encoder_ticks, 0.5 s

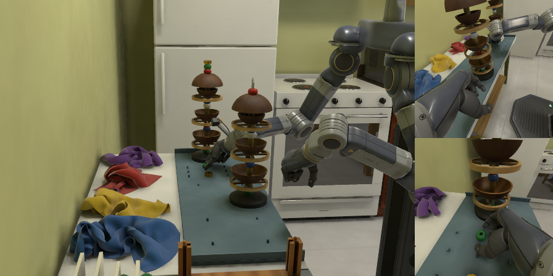R joints 28 32 -65 77 -21 -94 141, 566 -251 26, 57 -8 -82, -14 -99 0, 28, tips 15 17 124, 15 76 125, 6 44 74, -10 40 66, -21 39 60. L joints 85 37 -71 108 81 -97 -22, 354 217 140, -29 -30 -91, -72 70 0, 19, tips 15 -23 125, 16 -71 125, 6 -43 74, -10 -40 66, -22 -39 60. Torso joints 621. Base. Camera 747 1347 601, -11 -95 -28, -99 11 1
2362,2413,1311,2920,1813,976,3657,28,15,17,124,15,76,125,6,44,74,-10,40,66,-21,39,60,3015,2471,1238,3276,2968,946,1793,19,15,-23,125,16,-71,125,6,-43,74,-10,-40,66,-22,-39,60,621,0,0,2048

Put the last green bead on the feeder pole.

2363,2412,1311,2921,1813,976,3656,18,15,25,124,15,70,125,6,44,74,-10,40,65,-21,39,60,3015,2471,1238,3276,2968,946,1793,19,15,-23,125,15,-71,125,6,-43,74,-10,-40,66,-21,-39,60,621,0,0,2048
